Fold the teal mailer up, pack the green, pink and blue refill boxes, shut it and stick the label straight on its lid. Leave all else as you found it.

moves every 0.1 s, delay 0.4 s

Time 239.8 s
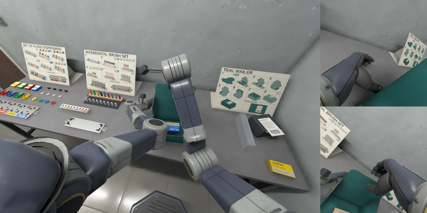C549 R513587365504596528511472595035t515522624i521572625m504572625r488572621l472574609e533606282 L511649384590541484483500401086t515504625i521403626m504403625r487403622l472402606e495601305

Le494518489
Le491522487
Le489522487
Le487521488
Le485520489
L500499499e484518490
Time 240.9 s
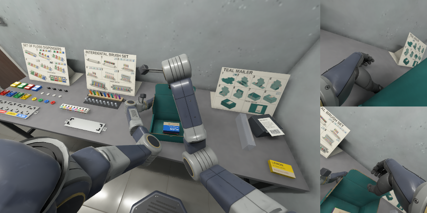C549 R513587365504596528511472595035t515522624i521572625m504572625r488572621l472574609e533606282 L511649384590541484483499401086t515504625i521403626m504403625r487403622l472402606e487616296

Le481509495
Le481508496
Le481507497
Le482506498
hold
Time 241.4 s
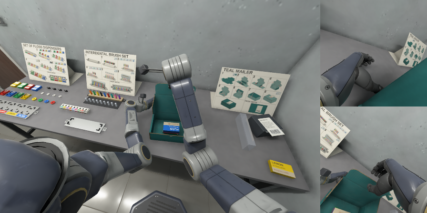C549 R513587365504596528511472595035t515522624i521572625m504572625r488572621l472574609e533606282 L511649384590541484483499401086t515504625i521403626m504403625r487403622l472402606e477624291

L501499499
hold
hold
hold
R501505499502500501500t500504500i500496500m500495500r500496500l500495500 L501499497501500499500
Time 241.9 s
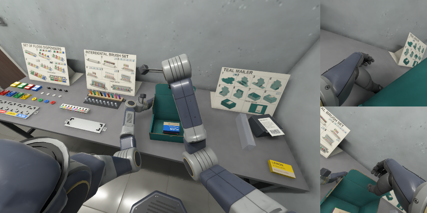C549 R513587365504596528511472595035t515522624i521572625m504572625r488572621l472574609e533606282 L511649384590541484483499401086t515504625i521403626m504403625r487403622l472402606e468628289

R502511500503500501500 L501499495
R503513502i500496500r500496500l500495500 L501499494
R502512502t500503500i500496500m500495500r500496500l500495500 L501499494
R501510502t500503500i500496500m500495500r500496500l500495500 L500499495
R501507502t500503500i500496500m500495500r500496500l500495500 L500499496
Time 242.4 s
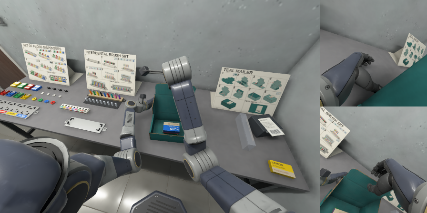C549 R513589365503596529511470595031t515524624i521570625m504570625r488570621l472572609e533607282 L511649384590540485483500401086t515504625i521403626m504403625r487403622l472402606e468628289

R500504501t500503500i500496500m500495500r500496500l500495500
R500503499t500503500i500496500m500495500r500496500l500495500
Rt500503500i500496500m500495500r500496500l500495500
R501500499t500504500i500496500m500495500r500496500l500495500
Rt500504500i500496500m500495500r500496500l500494500
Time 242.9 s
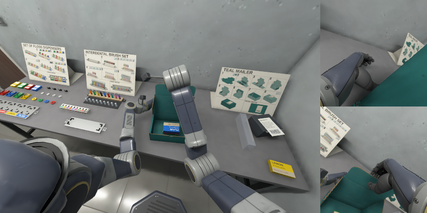C549 R514595367503595530511469595019t515529624i521564625m504562625r488564621l472564609e535610279 L511649382590540485483500401086t515503625i521403626m504403625r487403622l472402606e468629287

R501500497502500500500t500504500i500495500m500495500r500496500l500494500 Lt500501499
R500500491509500499500t500504500i500495500m500495500r500496500
R499501484515500498500t500499500i500495500r500496500l501499500
R499503481518500498500t500501500i500496500m500499500r500495500l501499499
R499505481519500498500t501511497i500496498m500498499r500493500l501497499
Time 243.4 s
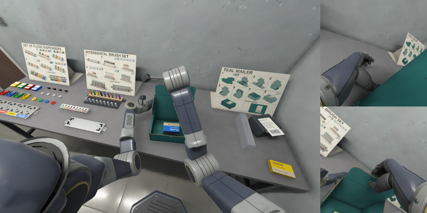C549 R514596367503595531511469594008t515534624i521558625m504555625r488558621l472556609e535611279 L511649382590540485483500401086t515503625i521403626m504403625r487403622l472402606e468629287

R498506481519500498500t502522492i499492495m501496497l501497499 Lt500500501
R498508482519500498500t503529488i499489494m501494496r500496498
R499509483519501498500t503527488r501494497
R499511484519501498500t503525489i499488494m500493496l501496499
R499513486519501499500i499487494m500492496 Lt500501499
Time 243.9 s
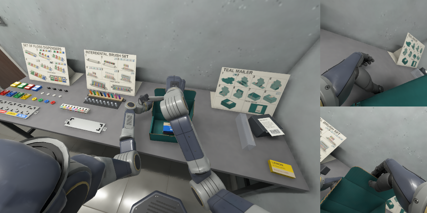C548 R513596360506582557509442581001t515535624i521551625m504551625r487551622l472556610e540623266 L511649382590540485483500401086t515504624i521403626m504403625r487403622l472402606e468629287

R500515487519501499500
R500518489518501498500 Lt500502499
R501519491518501498500 Lt500504499
R501521492518500499500t502523490l501496499 Lt500505499
R501521493519500499500
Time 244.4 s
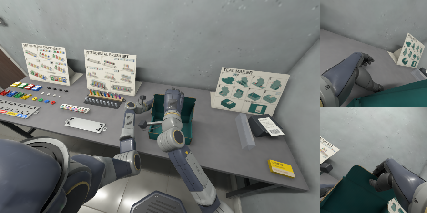C548 R512600352509553584506415552000t516538623i520552624m504551625r487551622l472556610e549635242 L511649382590540485483500401083t515501625i521403626m504403625r487403622l472402606e468629288

R501520494519501499500 Lt500505499
R500517495517500499500 Lt500504499
R500511497511499500500 Lt500504499
Ri499489495r501494497l499499500
hold
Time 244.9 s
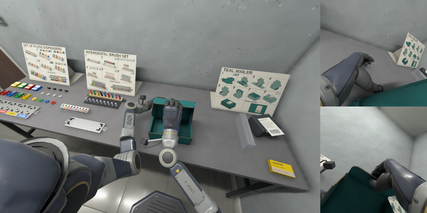C548 R511606348511524597502403523000t516539623i521551624m504551625r487551622l473552609e554636233 L511649382590540485483500401085t515503624i521403626m504403625r487403622l472402606e468629288

hold
R501504499t501512496i500494498m500496498r501497499l501500500
R501506498t501500500i501500500m500499500r501500500l501500500
R501510499t500499500i501502500m500502500r500502500l501502500 Lt500503500
R501514500t500498500i500503500m500503500r500503500l500504500
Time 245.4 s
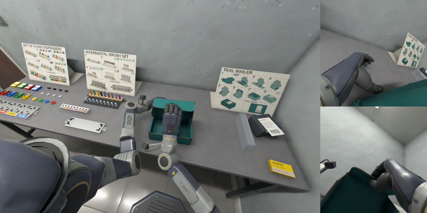C548 R511609347511510599501401510000t515538623i519550624m504551624r487551622l472551609e554636232 L511649382590540485483500401086t515504624i521403626m504403625r487403622l472402606e468629287

R501516500t500497500i500503500m500504500r500504500l500505500
R500517500t500492500i500508500m500509500r500510499l499511500
R500517501t500484500i500516500m500516499r499520499l499516500
R501515501t500480500i501525499m501528498r500524498l499520501
R501513502i501525498m501524497r501517499l499515501
